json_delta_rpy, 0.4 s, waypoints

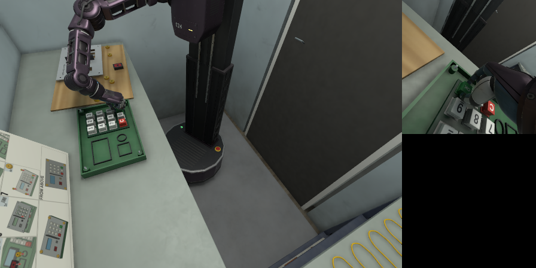R 456 -104 892, -1 0 -100, -85 53 1, 11, tips 13 24 104, 13 56 105, 6 38 53, -8 36 47, -18 35 43. Base. Camera 784 522 1501, -55 -33 -77, -58 81 7

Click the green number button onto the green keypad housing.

{"arm": {"position": {"x": 0.8, "y": -0.1, "z": 16.0}, "rotation": {"roll": -0.1, "pitch": 0.0, "yaw": 0.0}, "grip": 0.17, "thumb": {"thumb_x": -0.1, "thumb_y": -2.4, "thumb_z": 0.2}, "index": {"index_x": -0.2, "index_y": 2.3, "index_z": 0.1}, "middle": {"middle_x": 0.0, "middle_y": 0.0, "middle_z": -0.1}, "ring": {"ring_x": -0.2, "ring_y": -0.6, "ring_z": -0.1}, "little": {"little_x": 0.3, "little_y": 0.0, "little_z": -0.1}}}
